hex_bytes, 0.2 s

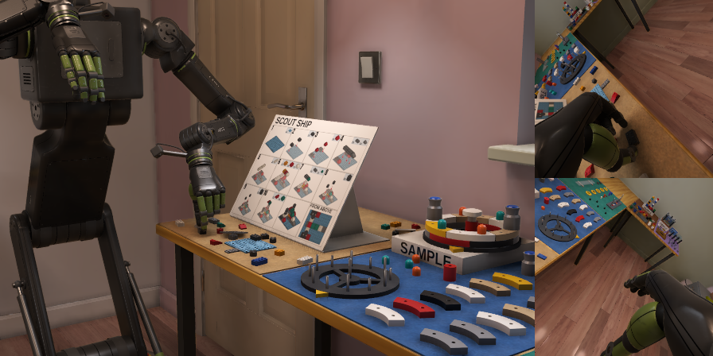R -353 69 1342, 0 100 0, 58 0 -82, 96, tips 15 -12 123, 21 106 124, 4 106 125, -13 107 122, -28 104 102. L -161 390 1602, 1 100 0, -33 1 95, 18, tips 15 -24 124, 15 -70 126, 7 -43 74, -10 -40 66, -21 -39 60. Base. Camera 416, 0 17 98, 100 1 0

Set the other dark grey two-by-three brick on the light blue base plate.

8008008008008008000008008008008008008008008008008008008008008008007F780586D8037F37F2D09800800800800800800800800800800800800800800800800800800
